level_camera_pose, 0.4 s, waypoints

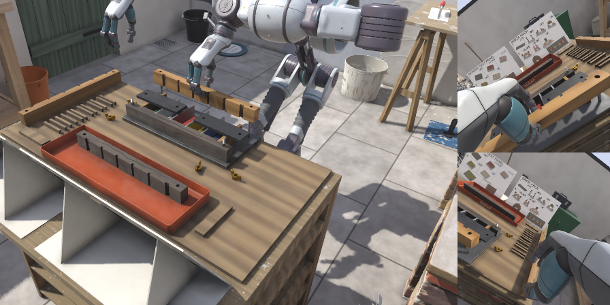R -359 562 1403, 0 100 -1, -58 -1 -81, 49, tips 21 23 153, 30 93 155, 6 93 155. L -57 611 1161, 0 100 -3, 58 2 81, 22, tips 22 -38 152, 30 -80 154, 6 -81 154. Base. Camera 1571, 3 60 80, 100 -4 0
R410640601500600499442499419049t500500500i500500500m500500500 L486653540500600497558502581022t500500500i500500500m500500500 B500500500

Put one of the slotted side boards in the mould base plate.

R410640601499600500443500418049i500499500m500499500 L486654540500600497558502581008t501477493i499516495m501509497
